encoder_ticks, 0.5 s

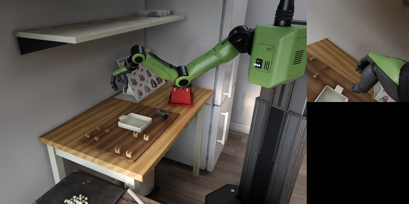R joints 37 35 88 -102 43, 565 -481 1020, -2 -5 -100, 50 -86 3, 42, tips 15 18 125, 23 75 125, 6 75 126, -10 40 66. Torso joints 730. Base. Camera 1009 596 1467, -47 -78 -41, -86 51 0
2467,2450,3052,887,2540,42,15,18,125,23,75,125,6,75,126,-10,40,66,730,0,0,2048

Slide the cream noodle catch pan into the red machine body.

2362,2425,2976,1054,2614,42,15,18,125,23,75,126,6,75,126,-10,40,66,730,0,0,2048
